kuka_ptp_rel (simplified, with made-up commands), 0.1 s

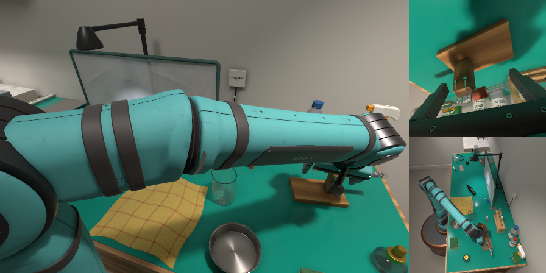R joints 51 -4 108 26 57 -59, 522 -431 947, 50 -2 -87, 4 100 0, 110. Camera 9 -238 1362, 78 28 -56, 33 -94 0

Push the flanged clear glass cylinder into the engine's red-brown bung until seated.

PTP_REL {A1 0.33, A2 -0.42, A3 -0.29, A4 -0.09, A5 0.77, A6 0.02}
